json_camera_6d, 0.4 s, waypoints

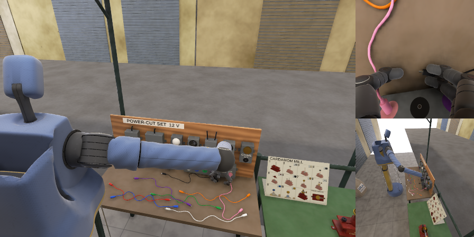R 328 488 1651, 7 82 56, -88 -21 43, 49, tips 0 -37 160, 15 35 161, -15 34 161. Base. Camera 1197, -1 -89 -46
{"arm": {"position": [0.328, 0.488, 1.651], "rotation": [-0.476, 0.524, -0.706, -0.876, -0.215, 0.431], "gripper": 0.049, "thumb": [0.000, -0.037, 0.160], "index": [0.015, 0.035, 0.161], "middle": [-0.015, 0.034, 0.161]}, "base": [0.000, 0.000, 0.000]}

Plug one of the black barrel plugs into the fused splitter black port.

{"arm": {"position": [0.329, 0.488, 1.650], "rotation": [-0.475, 0.524, -0.707, -0.877, -0.213, 0.432], "gripper": 0.050, "thumb": [0.000, -0.037, 0.160], "index": [0.015, 0.035, 0.161], "middle": [-0.015, 0.035, 0.161]}, "base": [0.000, 0.000, 0.001]}
